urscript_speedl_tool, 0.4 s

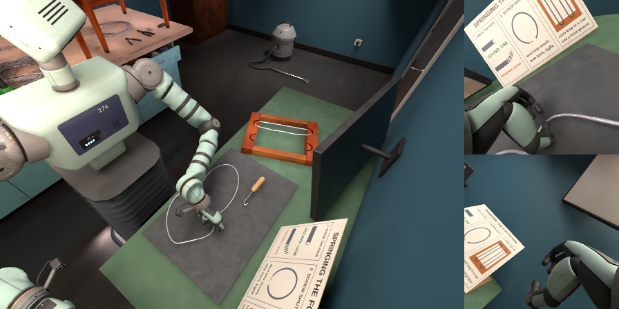R -273 573 27, 67 70 -25, 65 -72 -24, 18, tips 14 18 91, 14 61 92, 5 37 62. L -63 814 333, -6 99 -15, -93 0 36, 9, tips 15 -24 91, 15 -55 92, 5 -37 63. Base. Camera 834, 1 76 66, 100 -1 0

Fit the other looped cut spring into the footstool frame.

speedl(in_tool([0.000, 0.000, 0.000, 0.00, 0.00, 0.00]), a=5) # right
rq_move(197) # right
set_thumb([0.000, 0.000, 0.000]) # right
set_index([0.000, 0.000, 0.000]) # right
set_middle([0.000, 0.000, 0.000]) # right
speedl(in_tool([0.001, 0.000, 0.027, 0.00, 0.00, 0.00]), a=5) # left
rq_move(230) # left
set_thumb([0.000, -0.003, 0.000]) # left
set_index([0.000, 0.003, 0.000]) # left
set_middle([0.000, 0.000, 0.000]) # left
set_base([0.000, 0.000, 0.000])
